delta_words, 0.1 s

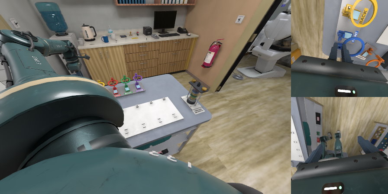R 388 186 -23, 0 100 0, 69 0 -72, 110. L -449 382 585, -1 100 -1, 34 -1 -94, 14. Base. Head 46 44. Camera 544, 0 69 72, 100 0 0

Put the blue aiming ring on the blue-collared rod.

R right 0 L down 1 close 7 B500500500
